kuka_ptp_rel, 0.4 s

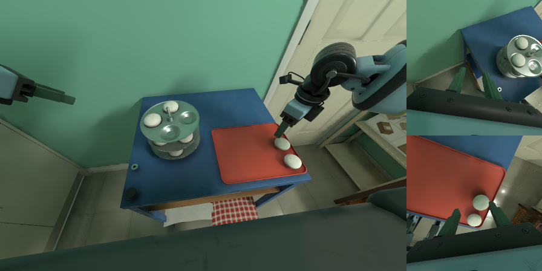R joints 126 64 -93 115 -87 91 -160, 463 -320 903, 0 0 -100, 51 -86 0, 66. L joints 133 72 -86 110 98 -67 2, 549 318 1029, 48 -36 -80, -61 -80 0, 40. Torso joints 356. Base. Camera 205 -10 1250, 60 -8 -79, -13 -99 0

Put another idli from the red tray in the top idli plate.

R: PTP_REL {A1 -2.94, A2 3.74, A3 -0.95, A4 0.68, A5 -3.09, A6 -2.32, A7 -2.18}
L: PTP_REL {A1 0.04, A2 0.01, A3 0.01, A4 0.08, A5 -0.03, A6 -0.02, A7 0.08}
